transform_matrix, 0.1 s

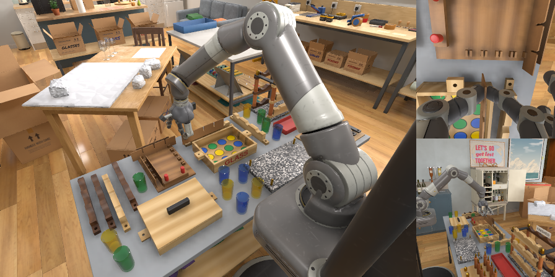R 687 78 156, 11 -3 -99, 99 -1 11, 0, tips 0 -12 175, 30 95 176, 0 8 177, -30 96 176. Base. Camera -80 447 784, 66 -43 -62, -56 -82 -3
matrix: 0.017 0.994 0.111 0.687 0.999 -0.013 -0.032 0.078 -0.030 0.111 -0.993 0.156; gripper: 0.000; thumb: 0.000 -0.012 0.175; index: 0.030 0.095 0.176; middle: 0.000 0.008 0.177; ring: -0.030 0.096 0.176
base: 0.000 0.000 0.000

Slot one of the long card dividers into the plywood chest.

matrix: 0.025 0.995 0.099 0.664 0.999 -0.021 -0.045 0.023 -0.043 0.100 -0.994 0.153; thumb: 0.000 0.003 0.168; index: 0.030 0.095 0.177; middle: 0.000 -0.016 0.165; ring: -0.030 0.095 0.176
